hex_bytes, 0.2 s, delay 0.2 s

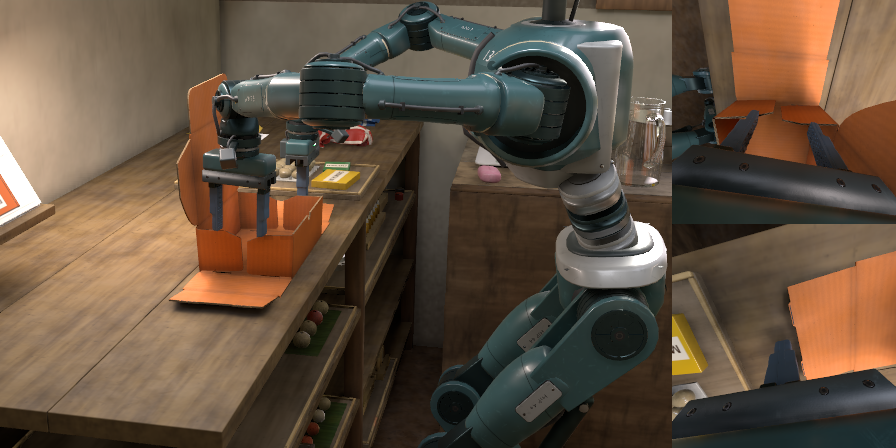R -66 523 1901, -1 100 -1, -19 -1 -98, 0. L -156 464 1489, -2 100 0, -94 -2 34, 69. Base. Camera 552, 0 30 96, 100 -1 0

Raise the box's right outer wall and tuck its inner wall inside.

80480880C800800800FFF8008008008008008005C9800800800
